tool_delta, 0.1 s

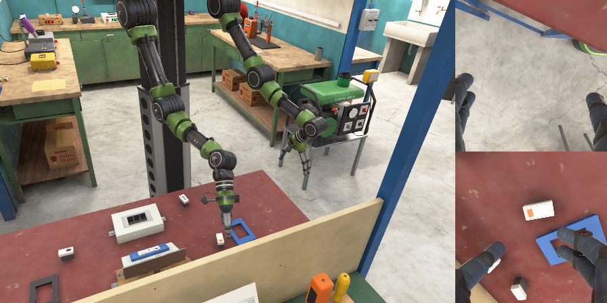R 34 825 809, 10 99 -12, -6 13 99, 61, tips 0 -39 146, 12 38 147, -12 38 147. L 340 837 1228, 0 100 0, -67 0 74, 126, tips 0 75 145, 12 -74 147, -12 -74 147. Base. Camera 921, 2 54 84, 100 -4 0

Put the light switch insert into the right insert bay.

R518503502487508488501t500500500i500500500m500500500 L500500500500500500500 B500500500
